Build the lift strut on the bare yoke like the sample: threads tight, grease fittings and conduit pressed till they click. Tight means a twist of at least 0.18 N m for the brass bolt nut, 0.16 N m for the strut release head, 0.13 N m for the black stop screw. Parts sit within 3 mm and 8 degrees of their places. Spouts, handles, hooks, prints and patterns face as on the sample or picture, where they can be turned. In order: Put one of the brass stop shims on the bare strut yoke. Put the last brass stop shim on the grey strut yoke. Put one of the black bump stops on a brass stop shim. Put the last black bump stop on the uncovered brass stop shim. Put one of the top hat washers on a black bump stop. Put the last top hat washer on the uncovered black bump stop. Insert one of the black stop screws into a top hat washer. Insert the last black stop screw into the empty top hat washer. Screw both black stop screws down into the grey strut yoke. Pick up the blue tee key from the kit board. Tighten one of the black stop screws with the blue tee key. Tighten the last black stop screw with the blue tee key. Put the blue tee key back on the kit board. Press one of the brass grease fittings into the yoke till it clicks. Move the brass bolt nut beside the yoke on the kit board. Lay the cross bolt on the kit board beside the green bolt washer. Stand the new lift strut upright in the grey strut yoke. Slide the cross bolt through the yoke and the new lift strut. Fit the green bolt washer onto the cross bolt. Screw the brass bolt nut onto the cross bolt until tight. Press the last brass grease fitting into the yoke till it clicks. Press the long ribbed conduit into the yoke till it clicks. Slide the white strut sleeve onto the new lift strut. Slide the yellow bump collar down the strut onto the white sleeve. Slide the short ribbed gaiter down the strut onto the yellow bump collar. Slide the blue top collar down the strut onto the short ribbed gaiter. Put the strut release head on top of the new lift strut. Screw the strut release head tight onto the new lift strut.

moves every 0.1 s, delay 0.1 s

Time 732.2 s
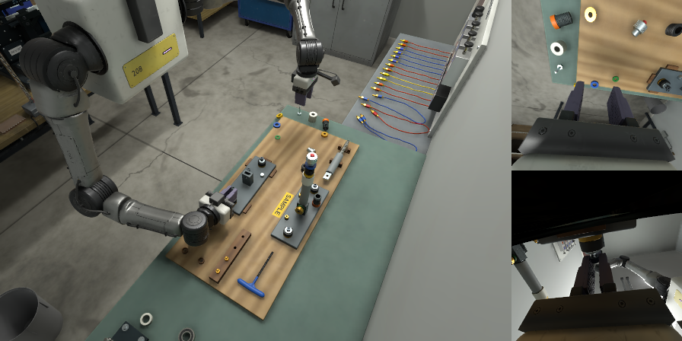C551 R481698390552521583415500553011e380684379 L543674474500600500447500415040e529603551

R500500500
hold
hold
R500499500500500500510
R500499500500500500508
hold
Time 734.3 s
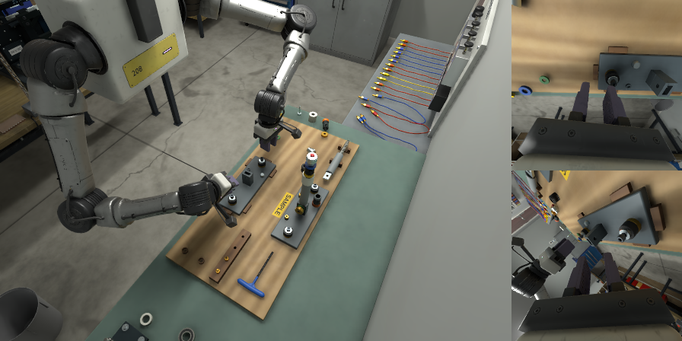C551 R481687389541563566440573468025e382678362 L509694433500600500434500425025e537622508

R500491501475475485500 L490523488
R502493504476474487500 L496514496
R503497504477473488500 L500506500
R503504503477471489500 L501502500
R502509502478470490500
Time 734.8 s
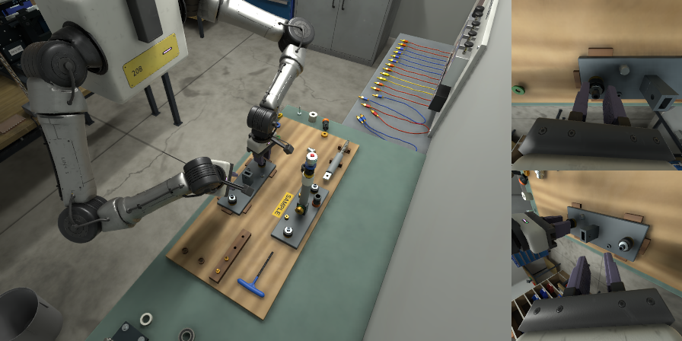C551 R481684390531581550488556418025e390671351 L505703428500600500432500426025e535628499

R500512501479470491500
R499513499480469493500
R499514498481468495500
R499513497481466496500
R498512498482466497500
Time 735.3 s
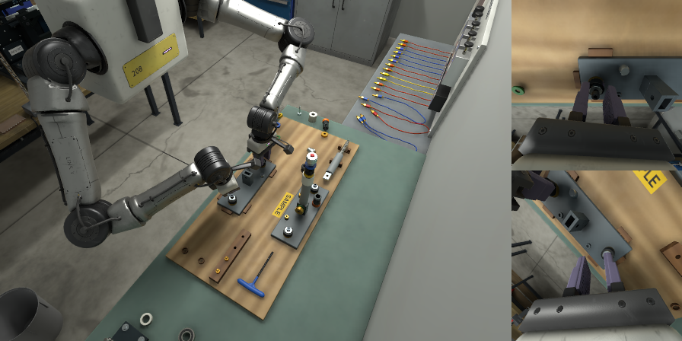C551 R481691390519593531546520413025e398665344 L505703428500600500432500426025e535628499

R498512498483465498500
R499513498484465500500
R499512498486465502500
R499512498487466503500
R499512498489470503500
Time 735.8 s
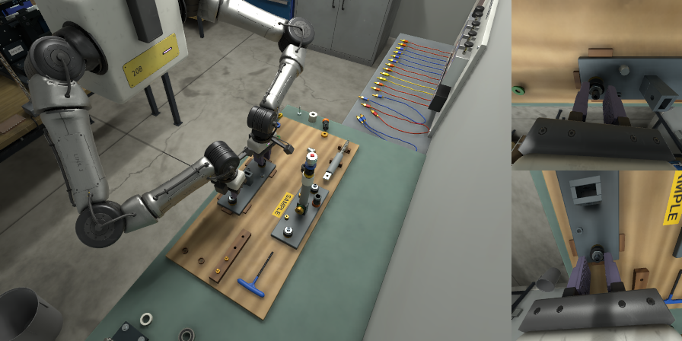C551 R481698389506599510591499458025e408659340 L505703428500600500432500426025e535628499

R499511498492478503500
R499508499495486503500
R499506500498493502500
R500503500
hold
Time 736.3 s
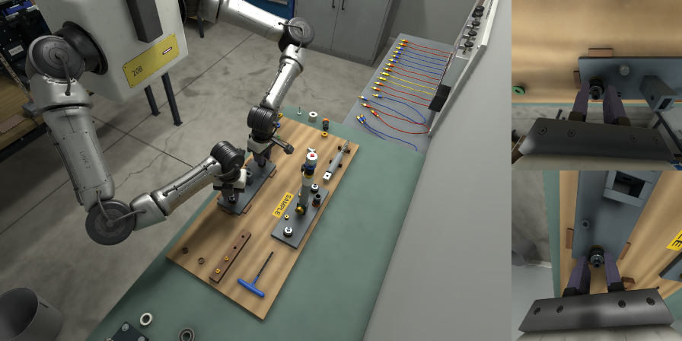C551 R480702388500600500599500487025e414657340 L505703428500600500432500426025e535628499

hold
hold
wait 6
R502500510500500500491 L493500508500500500491
R503500519 L487500514
R502501516 L490500512
